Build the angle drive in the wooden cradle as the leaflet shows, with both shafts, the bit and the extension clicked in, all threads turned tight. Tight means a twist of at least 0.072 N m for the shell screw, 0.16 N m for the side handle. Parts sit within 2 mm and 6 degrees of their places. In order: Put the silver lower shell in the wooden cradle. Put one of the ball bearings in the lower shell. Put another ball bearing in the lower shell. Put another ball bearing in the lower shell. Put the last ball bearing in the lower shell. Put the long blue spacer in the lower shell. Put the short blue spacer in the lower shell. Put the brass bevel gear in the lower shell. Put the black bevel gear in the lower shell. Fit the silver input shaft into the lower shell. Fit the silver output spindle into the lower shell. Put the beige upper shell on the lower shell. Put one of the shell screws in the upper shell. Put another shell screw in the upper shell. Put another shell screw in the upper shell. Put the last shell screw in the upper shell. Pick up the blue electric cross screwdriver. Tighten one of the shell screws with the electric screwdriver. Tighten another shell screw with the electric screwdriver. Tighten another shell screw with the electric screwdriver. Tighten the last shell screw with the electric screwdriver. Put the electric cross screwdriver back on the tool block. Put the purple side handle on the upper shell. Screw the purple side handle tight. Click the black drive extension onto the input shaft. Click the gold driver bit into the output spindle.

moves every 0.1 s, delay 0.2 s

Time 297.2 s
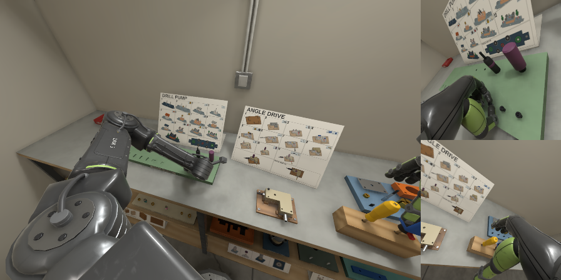C540 R604570288500600500559500581096t515488623i521606624m504606625r487607622l472604602e627551208 L484644357495599510543511411000t518465605i519445607m507457571r490460563l479461557e431562338 E536540

Li500503499m500500497r500500497l500500498
L500497499m500500497l500499498
L500493499t500498499r500499498
L499490499t500497499m500499498l500499499
L499489499r499499499l500499499
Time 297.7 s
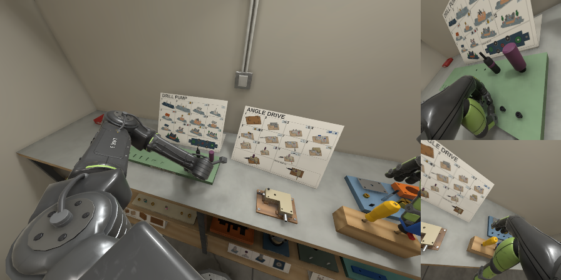C540 R604570288500600500559500581096t515488623i521606624m504606625r487607622l472604602e627551208 L484644357495599510543511411000t518463605i519448607m507457566r490460559l479460553e431562338 E536540

L502487498i500503499r499499499
L507483496500501500500
L517482492500504500500r500499499
L529485486500508500500
L541488481500514500500e533497510
